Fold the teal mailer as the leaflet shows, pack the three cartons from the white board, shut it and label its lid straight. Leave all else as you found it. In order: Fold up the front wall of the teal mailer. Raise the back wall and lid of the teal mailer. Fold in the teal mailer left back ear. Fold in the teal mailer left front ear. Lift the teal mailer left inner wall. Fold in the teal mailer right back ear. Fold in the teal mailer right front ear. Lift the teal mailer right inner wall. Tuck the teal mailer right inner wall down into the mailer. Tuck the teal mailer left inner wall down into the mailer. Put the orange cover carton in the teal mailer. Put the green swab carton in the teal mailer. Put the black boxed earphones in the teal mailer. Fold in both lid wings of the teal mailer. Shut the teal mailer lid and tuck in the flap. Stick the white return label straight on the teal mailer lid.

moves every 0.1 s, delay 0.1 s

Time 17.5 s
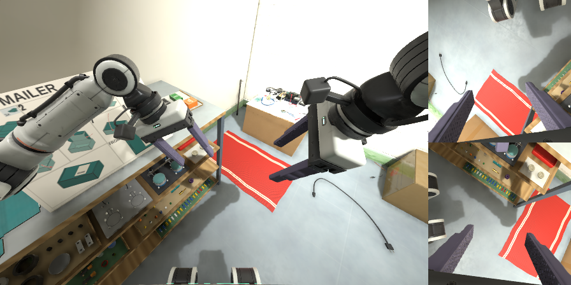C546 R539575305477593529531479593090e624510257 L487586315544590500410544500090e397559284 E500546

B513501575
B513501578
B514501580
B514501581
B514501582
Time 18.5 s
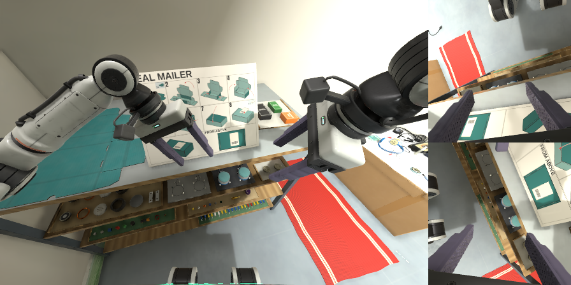C546 R539575305477593529531479593090e624510257 L486586315544590500410544499090e396559284 E500546

B513501575
B512501572
B511501568
L501500499 B511501563
B510500559
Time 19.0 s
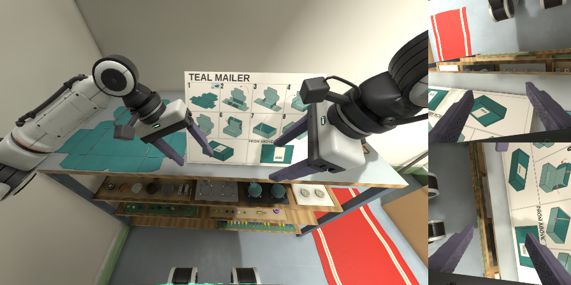C546 R539575305477593529531479593090e624510257 L486586315544590500410544499090e396559284 E500546

B509500554
L500500500 B509500548
B508500542
R501500500 B506500536
L501500500 B505500529
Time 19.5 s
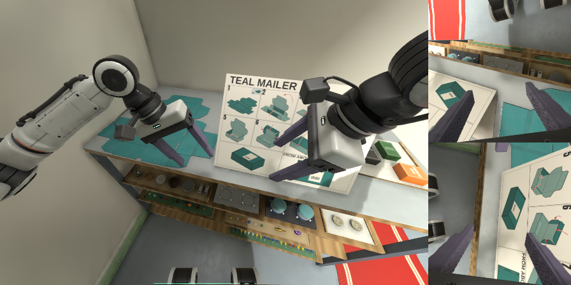C546 R539575305477593529531479593090e624510257 L487587314544590500410544499090e397559284 E500546

L501500500500501500500 B504500522
B503500515
R501500500 B501500508
hold
hold
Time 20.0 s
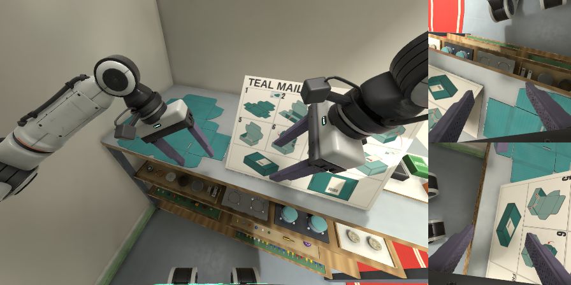C546 R540575305477593529531479593090e625510257 L487587315544590500410544500090e397559284 E500546

hold
hold
hold
L500500504502500500500
L501499510504500500500
L501499517507500499500
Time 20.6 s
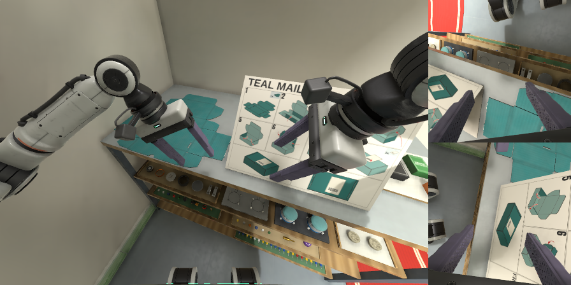C546 R540575305477593529531479593090e625510257 L487587315544590501410544500090e397559284 E500546

L502498524511501499500
L501496532515501500500e498494501
L501492539518502500500e497491501
L499489545521502501500e498492501
L497485550525503502500e499493501
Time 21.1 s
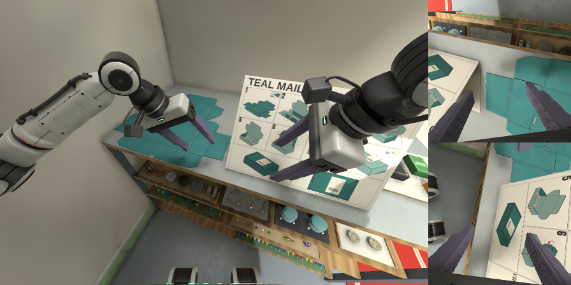C546 R540575305477593529531479593090e625510257 L488584330545587520411543513090e397557285 E500546

L495479555528504504500e497493500
L492473558531505506500e496490500
L490465559535506509500e496490500
L489457558538507512500e497491500
L489449555540508516500e497490500
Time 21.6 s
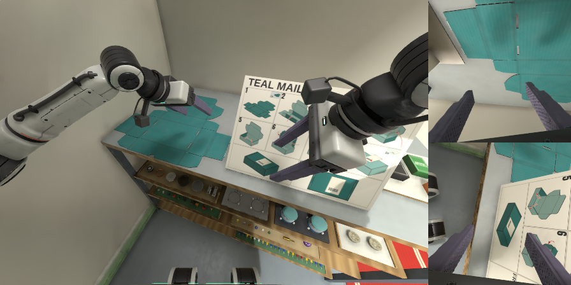C546 R540575305477593529531479593090e625510257 L485574357541572556410524536090e396552286 E500546

L488442549542509520500e497488500
L490436542543509524500e496489499
L493432533544509528500e498489500
L497431523544508532500e498488500
L502433512545508536500e497489499
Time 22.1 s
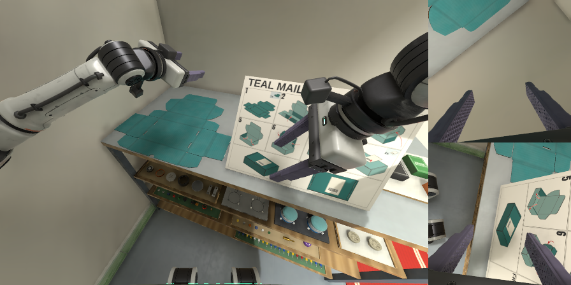C546 R540575305477593529531479593090e625510257 L479540386536523591426448542090e394546286 E500546

L508438502545507539500e496489498
L514447494544506541500
L519457488542505544500
L522470484541504546500
L523483481540504547500
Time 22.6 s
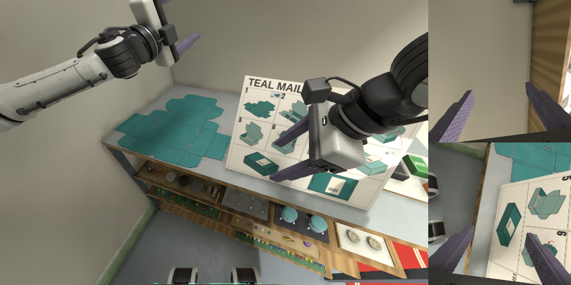C546 R540575305477593529531479593090e625510257 L485508386549479584493402480090e393538285 E500546

L522497482539503547500
L519509485537502547500
L515521489534502547500
L509528492532502546500
L501534498529501545500
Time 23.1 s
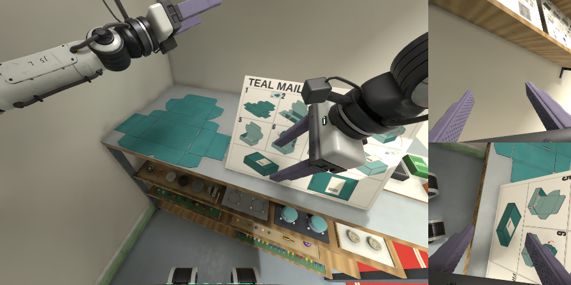C546 R540575305477593529531479593090e625510257 L496509378575483564558468425090e391532284 E500546

L493537503527501544500e497489496
L486538506524501542500e497492496
L480538509520500539500e498492497
L476534511518500537500
L473529512516500534500
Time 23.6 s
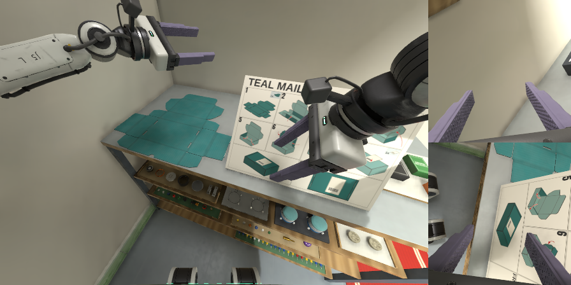C546 R540575305477593529531479593090e625510257 L491529379577516562546554429090e389526282 E500546

L471526512512500530500
L471521512510500527500e499495498
L473517511508499523500e499496498
L477513508506499519500e500496499
L482509506505500514500
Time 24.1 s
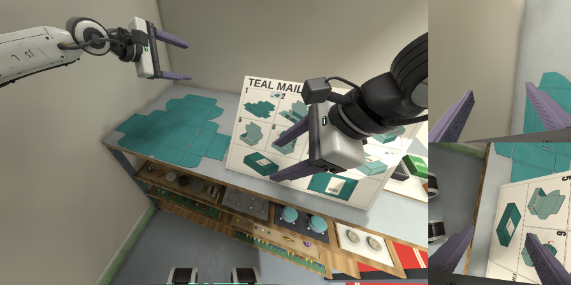C546 R540575305477593529531479593090e625510257 L477542385562538568509583445090e389523280 E500546

L487506505503500509500
L492504503501499505500
hold
L500500500500500501500
hold
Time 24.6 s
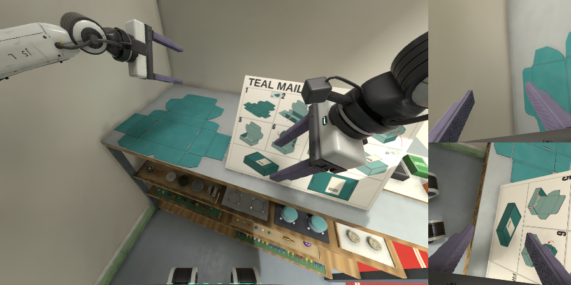C546 R540575305477593529531479593090e625510257 L469545388553545571492587451090e388522280 E500546

hold
R480504504 L493521496487496498500
R460508507501500500500 L486542492474493496500
R453510509501500499500 L482550492470492496500
R453509509e454480537 L482549491470492496500
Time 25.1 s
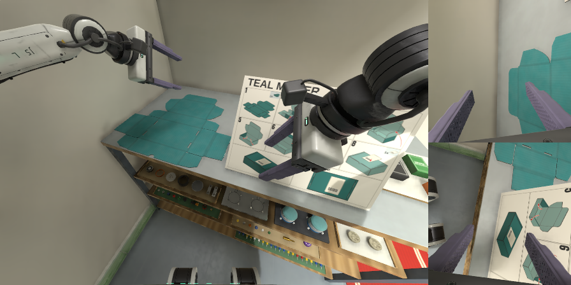C546 R533576306477593529531479593090e618506265 L467551387551554567495579439090e389523281 E500546

R453508508501501500500 L483548490470492496500
R453508509502501500500 L483549490469492497500
R453509509 L483550491469492497500
R454509509501500501500 L484551492471492497500
R454508509502500501500e453498518 L486555493477494497500
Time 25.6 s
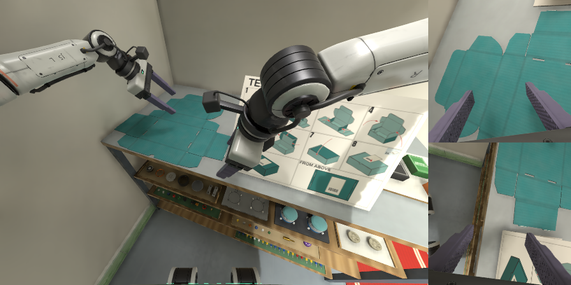C546 R508582311479593531532476592090e591498283 L458579381549580534512532406090e400529290 E500546

R453508509e452499515 L490556495484495498500
R453509509501500500500e452503513 L494541498492497500500
R454509509502500500500 L498522500
R454508508 L499512500
R454509509 L498511498
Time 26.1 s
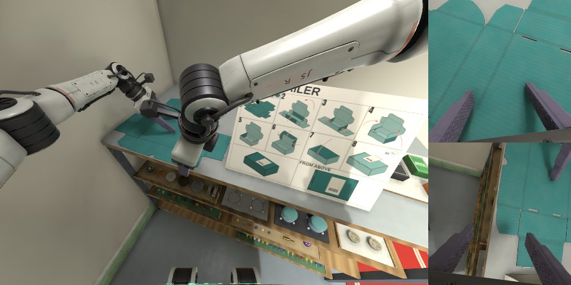C546 R480587316480592533532474591090e564500291 L452605378551585511521500402090e413541296 E500546

R455512512501500500500 L496511488
R456514513 L493511476
R459519514 L491512468
R465523516501500501500 L491512468
R479515512 L493512478
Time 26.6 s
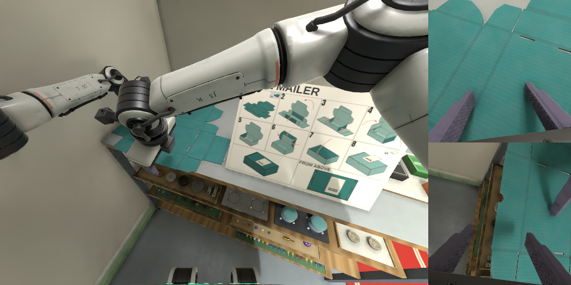C546 R457594321481592534532473591090e540510294 L451605373552585512522500402088e400540290 E500546

R493505505 L496512489
hold
hold
hold
hold
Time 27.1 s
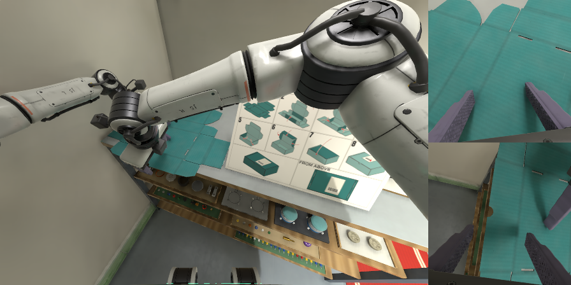C546 R450599324480592535532473591090e535514293 L449605367552585512522500403088e394539287 E500546

R500500502
hold
hold
hold
R503513507
R506524512500499500500
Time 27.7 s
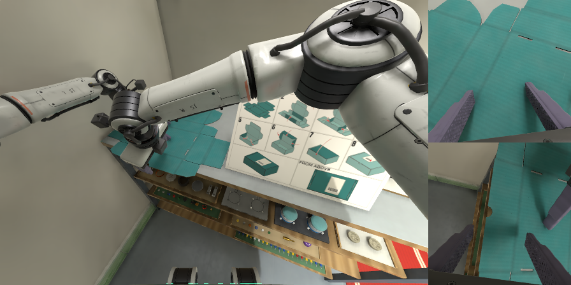C546 R450599324480592535532473591090e535514293 L449605367552585512522500403088e394539287 E500546

R506520513501498500500
R504509510502499499500
R502501508
R501496506
R501490505501500500500
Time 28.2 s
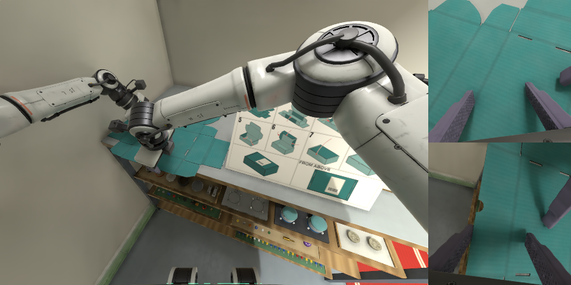C546 R453606330480591536531471591091e536518295 L449605367552585512522500402089e394539287 E500546

R502484506502500500500
R503479510
R505476514
R506479519499501501500
R508485523496501502500
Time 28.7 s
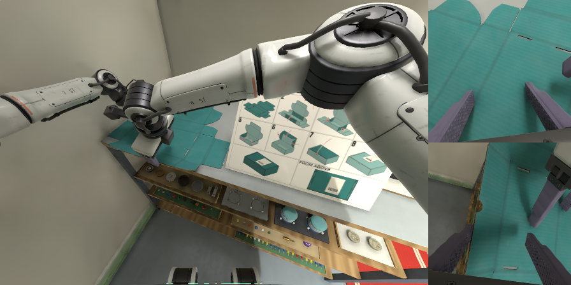C546 R453597332480591536530471591092e538515295 L450605367552585512522500402089e394539287 E500546

R508496526492501502500
R509507527490501503500
R508515523491501504500
R506517517492501503500
R503511510495500501500
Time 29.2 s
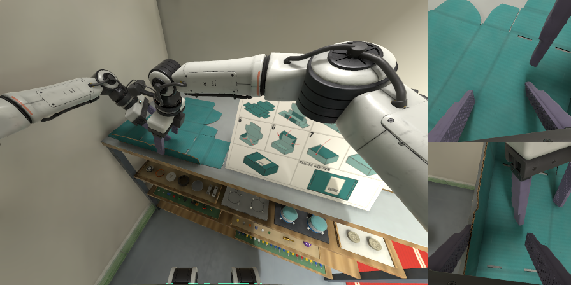C546 R457597343474595518532491594091e542523298 L449605367552585512522500402088e394539287 E500546

hold
hold
hold
R499502497500501501460
R498503491498501501460
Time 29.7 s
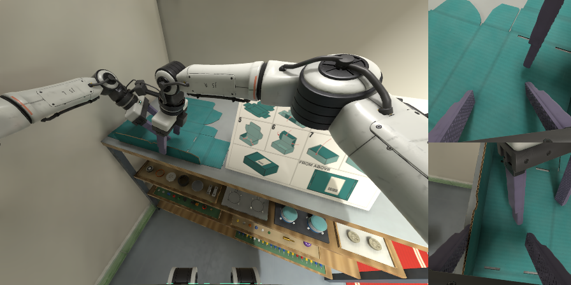C546 R457599344473595515532494595091e541526298 L449605367552585512522500402088e394539287 E500546

R497503488497500501460
R497502487497500501460
R498503487497500501460
R498503489497500500460 L498510497
R499503494499500500472 L498501497
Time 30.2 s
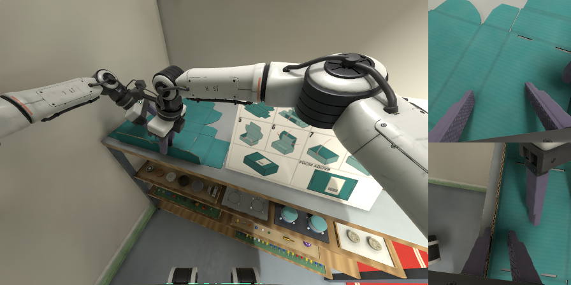C546 R455600336471595511533499595017e543526299 L450605367552585512522500402088e394539287 E500546

R499503497 L497491496499502502500e498490500
R497503492 L496483495500507502500
R494503482499500500500 L496482493501511503500
R490503472 L496490491501514503500
R488503468 L495494490500515503500
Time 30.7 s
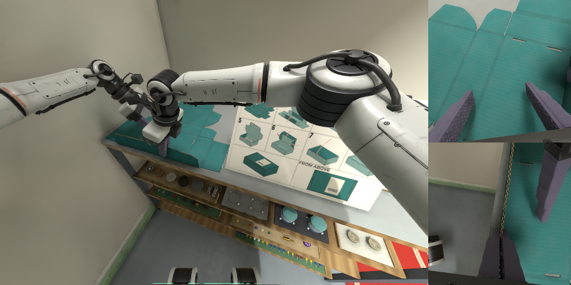C546 R453600330471595511533499594003e543525298 L448599363549587506510501401090e395536287 E500546

R487503465e493491496 L495497490500514503500
R487502463 L495497490500514504500
R487502464 L494498490500515504500
R488502466498501500500 L495498490500515503500
R490502471 L495498490500514503500
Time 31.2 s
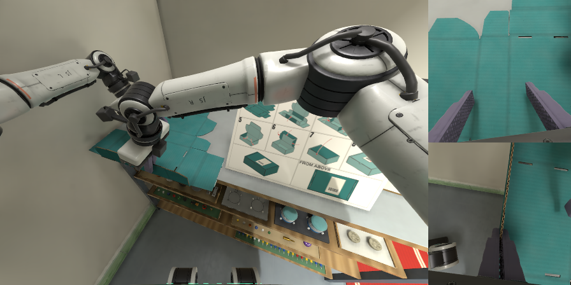C546 R447600312471595511533499594003e539519296 L445597357544590492481501402090e398534289 E500546

R492502476 L495498491500513503500
R495502485 L497499494500508502500
hold
hold
hold
Re501506502
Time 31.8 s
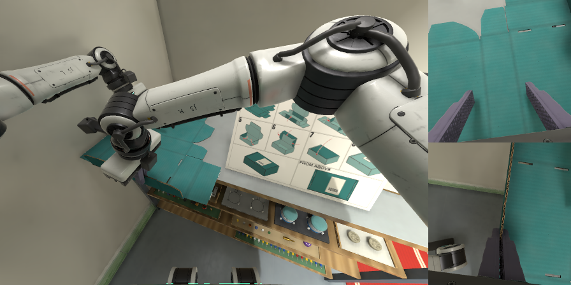C546 R444600305471595511534499594003e536517295 L443596354539591486467500406090e400533290 E500546

Re504518506
Re506528508
Re504531507
Re505533506
R500501499e504531504 L501501501
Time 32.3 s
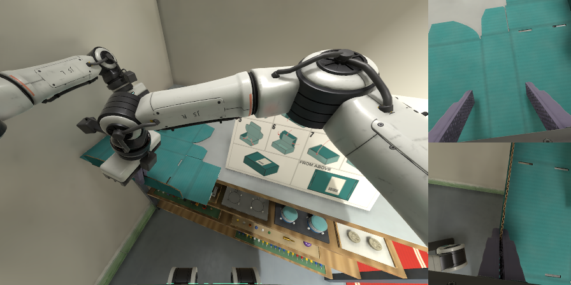C546 R444600304471595511534499594003e538526297 L443596354539591486467500406090e400533290 E500546

R500502496e500519501 L505504503
R501502492e503508501 L510507506e511502506
R506500489e507502502 L513508507
R511500489e511499503 L513509506
R515502490e513498503 L508514504
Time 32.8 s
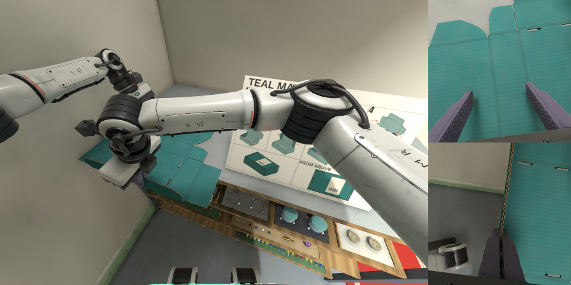C546 R445600301471595511534500594003e540534298 L447599356539591486467500406090e404534292 E500546

R515501492499500500500e514499503 L504514503
R510501495 L502517501
R503498499 L501515501
R500491501498500501500 L500511500
R501481503496500501500
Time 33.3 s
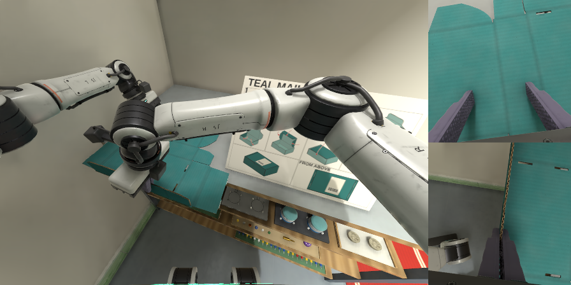C546 R451600298471595511533500594003e545534300 L450605358539591486467500406090e407537294 E500546

R503469507494500502500
R505460513493500502500
R507456521493501502500
R509457528493501503500
R512462536493501503500
